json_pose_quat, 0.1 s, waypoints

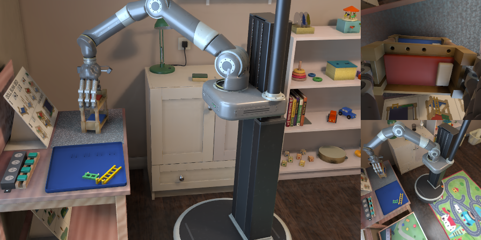R 611 -401 162, 0 0 -100, 37 93 0, 152, tips 0 -98 173, 30 94 176, 0 85 178, -30 94 176. Base. Camera 736 1561 933, -25 -87 -42, -96 28 1
{"arm": {"position": [0.611, -0.401, 0.162], "rotation": [0.000, 0.190, 0.982, 0.000], "gripper": 0.152, "thumb": [0.000, -0.098, 0.173], "index": [0.030, 0.094, 0.176], "middle": [0.000, 0.085, 0.178], "ring": [-0.030, 0.094, 0.176]}, "base": [0.000, 0.000, 0.000]}

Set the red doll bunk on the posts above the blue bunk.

{"arm": {"position": [0.611, -0.401, 0.163], "rotation": [-0.001, 0.189, 0.982, -0.002], "thumb": [0.000, -0.100, 0.171], "index": [0.030, 0.096, 0.175], "middle": [0.000, 0.088, 0.178], "ring": [-0.030, 0.096, 0.175]}}
